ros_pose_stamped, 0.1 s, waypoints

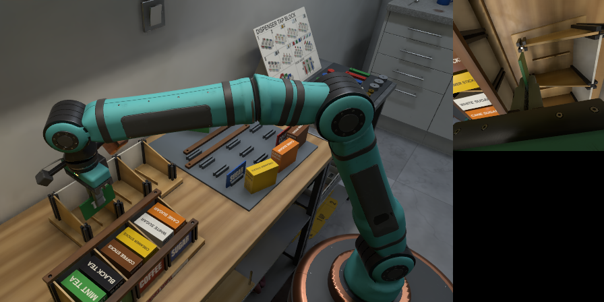R 633 577 127, 0 -10 -99, 100 5 -1, 3. Camera 21 881 780, 48 -62 -62, -77 -64 5
pose: {position: {x: 0.6327, y: 0.5771, z: 0.1267}, orientation: {x: 0.688, y: 0.724, z: -0.037, w: 0.035}}
gripper: {position: 0.0031}

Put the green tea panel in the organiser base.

pose: {position: {x: 0.6328, y: 0.5777, z: 0.1047}, orientation: {x: 0.688, y: 0.724, z: -0.037, w: 0.035}}
gripper: {position: 0.0001}
